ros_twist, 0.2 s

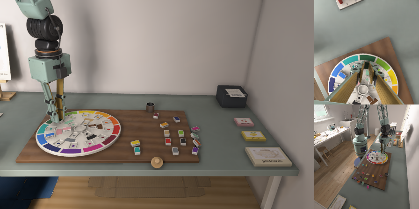R 557 134 53, 0 0 -100, 98 17 0, 18. Base. Camera 68 -699 566, 72 53 -45, 61 -79 5

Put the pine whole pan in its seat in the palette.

twist: {linear: {x: -0.001, y: 0.000, z: -0.002}, angular: {x: 0.00, y: 0.00, z: 0.00}}
gripper: {position: 0.033}
cmd_vel: {linear: {x: 0.000, y: 0.000}, angular: {z: 0.00}}
